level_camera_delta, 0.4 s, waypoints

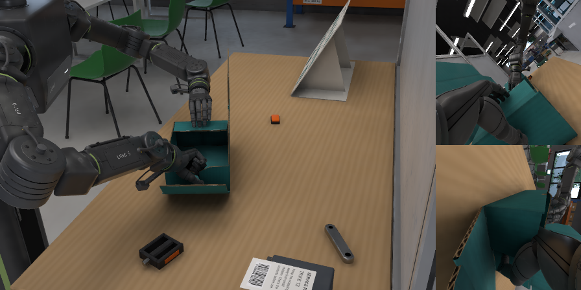R -54 633 972, 74 67 -7, -1 12 99, 0, tips 18 31 90, 16 42 92, 6 38 52, -9 36 47, -18 35 42. L -82 586 1186, 3 81 -58, -4 58 81, 72, tips 13 3 105, 18 -82 105, 3 -82 105, -11 -83 102, -23 -82 89. Base. Camera 664, -2 48 88, 100 4 0

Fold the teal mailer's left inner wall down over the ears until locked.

R501504498501500501500t503519486i503488492m500499501r500500500l501499501 L500506497501499500499t500500500i499499500m500500500r500502500l500500500 B500500499
